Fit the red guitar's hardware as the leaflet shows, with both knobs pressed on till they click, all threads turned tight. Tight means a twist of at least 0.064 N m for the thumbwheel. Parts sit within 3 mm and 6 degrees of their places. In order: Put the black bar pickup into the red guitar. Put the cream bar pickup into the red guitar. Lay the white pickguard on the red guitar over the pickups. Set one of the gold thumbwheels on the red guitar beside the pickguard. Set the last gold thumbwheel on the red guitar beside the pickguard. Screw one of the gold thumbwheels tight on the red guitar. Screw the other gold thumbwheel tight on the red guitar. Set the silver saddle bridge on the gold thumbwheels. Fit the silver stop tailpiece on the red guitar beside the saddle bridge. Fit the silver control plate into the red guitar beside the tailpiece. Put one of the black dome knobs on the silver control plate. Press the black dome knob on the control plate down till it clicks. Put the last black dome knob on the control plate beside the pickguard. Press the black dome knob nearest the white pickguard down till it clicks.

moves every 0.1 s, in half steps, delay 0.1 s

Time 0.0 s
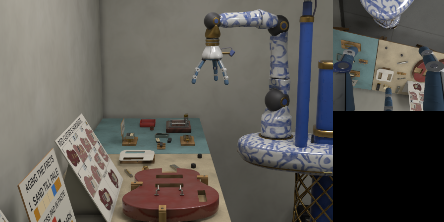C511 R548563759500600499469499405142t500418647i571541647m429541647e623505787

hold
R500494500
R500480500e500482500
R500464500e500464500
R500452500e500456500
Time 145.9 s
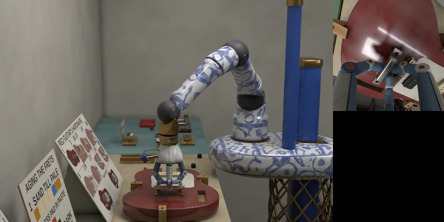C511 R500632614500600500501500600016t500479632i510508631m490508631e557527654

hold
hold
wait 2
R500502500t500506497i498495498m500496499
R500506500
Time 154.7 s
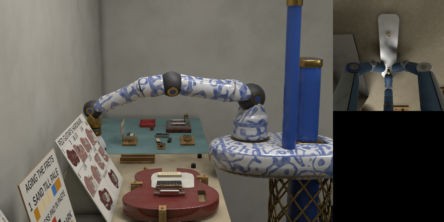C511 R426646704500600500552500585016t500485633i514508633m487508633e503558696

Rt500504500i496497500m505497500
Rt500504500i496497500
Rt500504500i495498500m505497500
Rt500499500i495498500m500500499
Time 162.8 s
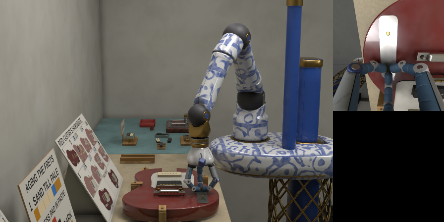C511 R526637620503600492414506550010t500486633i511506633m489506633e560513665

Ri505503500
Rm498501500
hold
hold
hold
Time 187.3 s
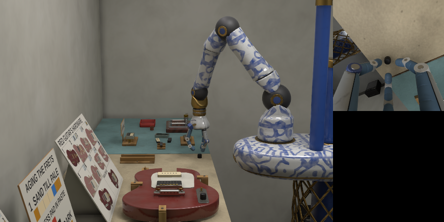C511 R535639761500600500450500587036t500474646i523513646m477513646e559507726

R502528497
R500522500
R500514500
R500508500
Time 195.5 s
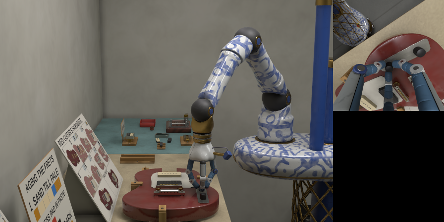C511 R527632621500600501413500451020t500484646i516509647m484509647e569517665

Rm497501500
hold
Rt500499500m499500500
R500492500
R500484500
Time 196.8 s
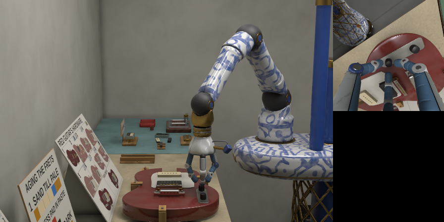C511 R527627621500600499413500451029t500477646i520511647m480511647e570514667

hold
Rt500505500i496497500m505497500
Rt500505500i496497500m504497500
Rt500505500i496497500m505497500
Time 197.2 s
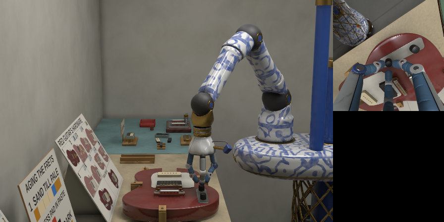C511 R527627621500600499413500451020t500483646i516509647m485509647e570514667

Rt500505500i495498500m505497500
Rt500505500i495498500m505497500
Rt500505500i495498500m505497500
Rt500505500i495497500m505497500
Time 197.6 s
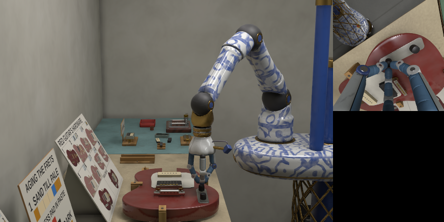C511 R527627621500600499413500451006t500490647i510506647m491505647e570514667

Rt500505500i495497499m505497499
Rt500503500m502499499
Rt500504498i494496497m507496496
R500502500t500505497
R500506500501500498500
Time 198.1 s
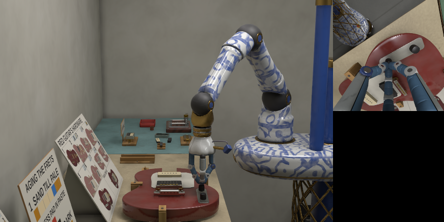C511 R526627621500600499413500451000t500493647i507504647m493504648e570514667

R500508500
R500510500t500504498
R500514500
R500518500
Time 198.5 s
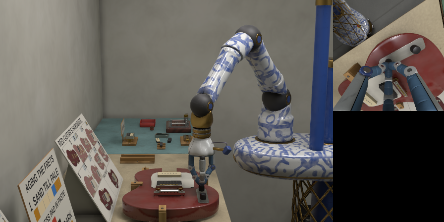C511 R526628621500600500413500451000t500493647i507504647m494504647e570515667

R502522501
R503524502t500510495i488493493m513493493
R503528502t500522486i473486479m527485479
R502530501t500532475i463480462m538479462
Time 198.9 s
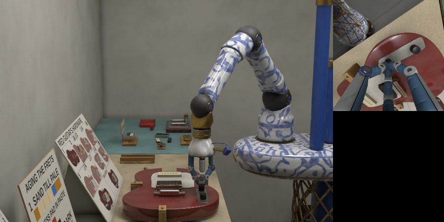C511 R526628620500600499413499451000t500492647i507503647m494503646e570515666

R502534501t500533474i462479460m539478459
R503534499t500532475i464479462m538478460
Rt500531476
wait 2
R504520498t500524484i469482472m532481471
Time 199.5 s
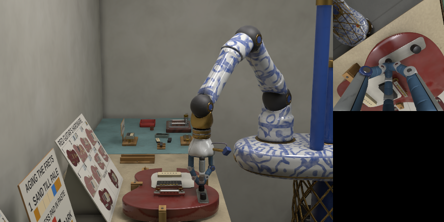C511 R526629621500600499413499451000t500494646i505503645m495503646e569516666

R504502501t500488505i501501501m501499500
R510470507t500443507i549528507m454526507
R518436517t500428501i561536503m440535503
R524414528i558534497m441535497
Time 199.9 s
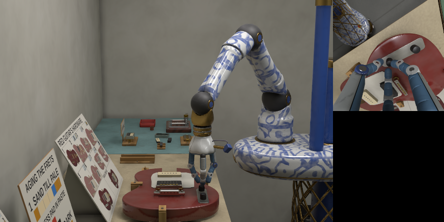C511 R527624621500600500413500451048t500462654i526515653m476513653e571514668

R527414535t500471492
R530418537m485509495
R530426534503500499500t500495499
R524442526
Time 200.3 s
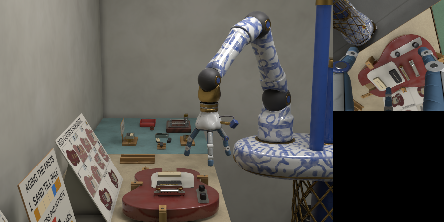C511 R533607629500600499413500451142t500419646i570540647m430541647e579503678

R513462516t500500501
R506482509t500501500
hold
R500500500500500500500
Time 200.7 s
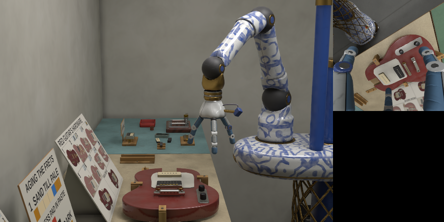C511 R536600632500600500413500451142t500418647i571541647m429541647e584499684

hold
hold
hold
hold
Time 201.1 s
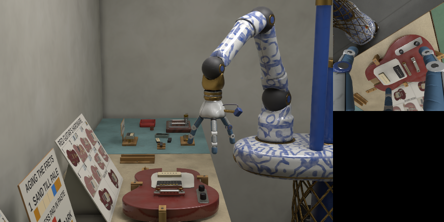C511 R536600632500600500413500451142t500418647i571541646m429541647e584499684

hold
hold
hold
hold
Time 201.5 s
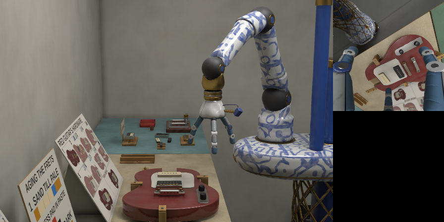C511 R536600632500600500413500451142t500418647i571541646m429541647e584499684

done
